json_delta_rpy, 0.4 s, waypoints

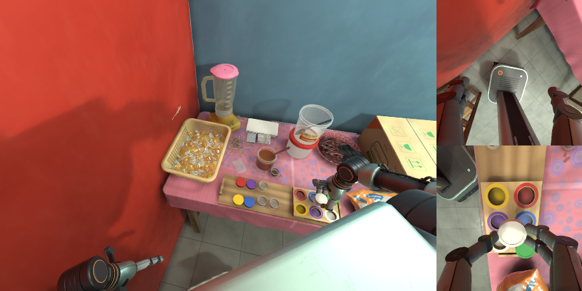R 261 -543 100, 0 0 -100, 85 -53 0, 40, tips 0 -25 145, 12 33 146, -12 31 146. L 272 178 130, 6 -19 -98, 17 -97 19, 126, tips 0 75 145, 12 -74 147, -12 -74 147. Base. Camera 121 -30 863, 57 -23 -79, -37 -93 0

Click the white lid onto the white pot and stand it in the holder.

{"right": {"position": {"x": -62.1, "y": -34.3, "z": -15.3}, "rotation": {"roll": 0.1, "pitch": 0.1, "yaw": -1.3}, "grip": 0.20, "thumb": {"thumb_x": 0.0, "thumb_y": 28.1, "thumb_z": -11.9}, "index": {"index_x": 0.0, "index_y": -24.3, "index_z": -6.5}, "middle": {"middle_x": 0.0, "middle_y": -21.5, "middle_z": -5.5}}, "left": {"position": {"x": 0.3, "y": 1.0, "z": -0.4}}, "base": {"forward": 0.1, "left": -0.1, "turn_left": 0.0}}
